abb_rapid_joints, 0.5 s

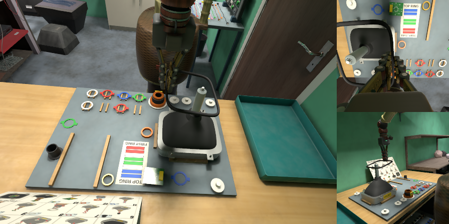R joints -7 18 21 85 0 56 -4, 639 70 1069, -1 0 -100, 18 -98 0, 6. Torso joints 252. Base. Camera 1040 96 1400, -66 -1 -75, -13 99 10
MoveAbsJ [-6.5,18.2,20.8,84.7,-0.2,56.5,-3.7], vmax, fine, tool0;
g_MoveTo 6.3;
Set_torso [252.2];
Set_base [0.0,0.0,0.0];

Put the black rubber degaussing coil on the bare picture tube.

MoveAbsJ [-6.3,21.5,24.9,86.1,0.0,47.8,-0.8], vmax, fine, tool0;
g_MoveTo 5.9;
Set_base [-0.1,0.0,0.0];
